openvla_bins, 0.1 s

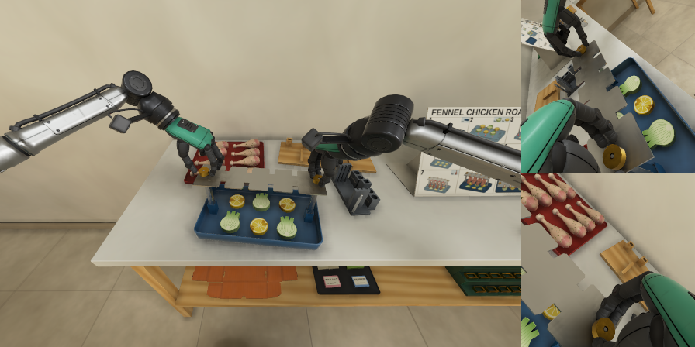R 147 12 470, 0 76 65, -17 -64 75, 19, tips 15 31 124, 24 63 125, 7 66 125, -10 42 56, -22 41 52. L -152 -11 494, 1 75 66, -100 -4 6, 34, tips 15 -22 124, 24 -71 126, 6 -72 125, -10 -41 66, -21 -39 60. Base. Head 0 34. Camera 498, 0 -76 -65

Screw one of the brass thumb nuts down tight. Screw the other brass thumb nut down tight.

127 128 128 128 127 128 50 129 127 128 128 130 128 128 130 128 128 128 128 128 128 128 128 128 128 128 128 128 91 128 128 128 128 128 128 128 128 128 128 128 128 128 128 128 128 128 128 128 128
